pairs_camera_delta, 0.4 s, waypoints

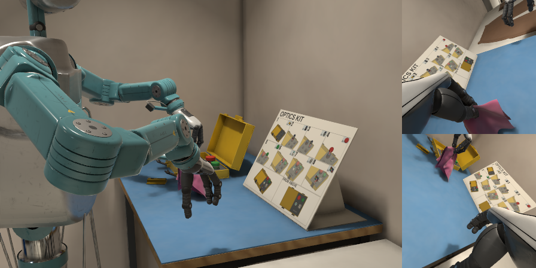R -1 167 1001, 6 98 19, 58 -19 79, 77, tips 15 0 124, 21 93 126, 4 93 125. L -36 52 1399, 1 99 16, -90 -6 43, 0, tips 15 -40 125, 21 -53 126, 5 -51 125. Base. Camera 480, -3 -98 -19

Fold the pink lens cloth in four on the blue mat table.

R: position x=-1 y=+2 z=-8 rotation rx=-0.1 ry=+3.7 rz=+1.2 grip=-1 thumb thumb_x=+0 thumb_y=+1 thumb_z=+0 index index_x=+0 index_y=+0 index_z=+0 middle middle_x=+0 middle_y=+0 middle_z=+0 | L: position x=-7 y=+1 z=+14 rotation rx=-0.1 ry=-2.5 rz=-0.5 thumb thumb_x=+3 thumb_y=-29 thumb_z=-13 index index_x=-1 index_y=+21 index_z=-9 middle middle_x=+0 middle_y=+8 middle_z=-4 | base forward=+0 left=+0 turn_left=+0.0
